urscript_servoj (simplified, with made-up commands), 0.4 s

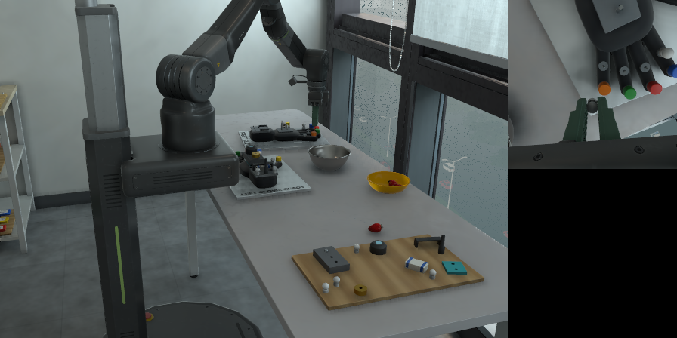R joints -41 67 58 0 55 68, 586 373 94, 0 -1 -100, 45 89 -1, 12. Torso joints 525. Base. Camera -165 -1411 637, 26 90 -35, 96 -28 0
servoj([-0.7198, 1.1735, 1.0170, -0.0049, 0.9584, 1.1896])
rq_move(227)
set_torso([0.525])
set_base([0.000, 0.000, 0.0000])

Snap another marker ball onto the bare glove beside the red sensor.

servoj([-0.7971, 1.3016, 0.7437, 0.0005, 1.0999, 1.2796])
rq_move(255)
